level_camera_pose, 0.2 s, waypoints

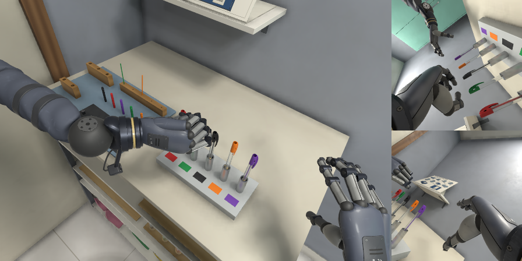R 257 372 215, -7 43 90, -3 -90 42, 96, tips 15 -12 123, 21 106 124, 4 106 125, -13 107 122, -28 104 102. L 38 360 368, 61 11 79, -79 1 61, 8, tips 17 -30 107, 18 -64 108, 6 -43 74, -10 -40 66, -21 -39 60. Base. Camera 553, 6 72 69, 100 -8 0
R564593304493543590497410542096t500500500i500500500m500500500r500500500l500500500 L510590342561511579421501561008t500500500i500500500m500500500r500500500l500500500 B500500500

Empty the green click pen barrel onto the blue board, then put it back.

L506590343556510582418500557008l499500499
